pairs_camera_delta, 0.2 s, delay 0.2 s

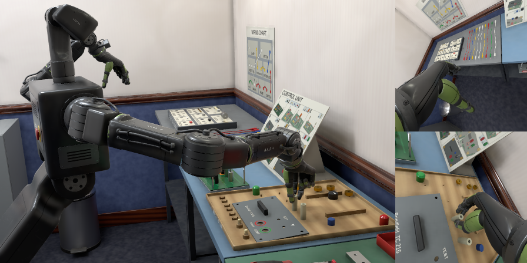R 285 192 1336, 3 97 23, 57 -21 80, 16, tips 15 31 125, 24 62 126, 7 63 125, -10 41 66, -22 40 60. L -338 -199 1877, 4 97 24, -70 20 -68, 96, tips 15 12 123, 21 -106 124, 4 -106 125, -13 -107 122, -28 -104 102. Base. Camera 579, -5 -97 -25

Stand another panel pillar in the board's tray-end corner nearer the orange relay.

R: position x=+0 y=+0 z=+0 grip=-12 thumb thumb_x=-1 thumb_y=+2 thumb_z=+0 index index_x=+0 index_y=-11 index_z=-1 middle middle_x=+0 middle_y=-5 middle_z=+0 ring ring_x=+0 ring_y=+0 ring_z=-1 little little_x=+0 little_y=+0 little_z=+0 | L: position x=+0 y=+0 z=+0 | base forward=+0 left=+0 turn_left=+0.0
